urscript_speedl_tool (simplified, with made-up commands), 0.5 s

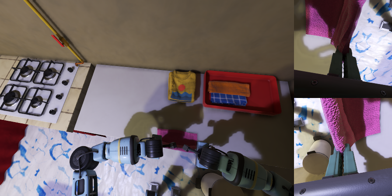R 187 811 -14, 1 100 9, 15 -10 98, 5. L -31 812 21, 2 100 8, -15 8 -98, 5. Base. Camera 898, -10 93 35, 99 11 0

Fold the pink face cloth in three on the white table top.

right: speedl(in_tool([-0.002, 0.019, 0.003, 0.32, -0.01, 0.00]), a=5)
right: rq_move(245)
left: speedl(in_tool([0.000, -0.018, 0.001, -0.31, 0.00, 0.00]), a=5)
left: rq_move(245)
set_base([0.000, 0.000, 0.000])
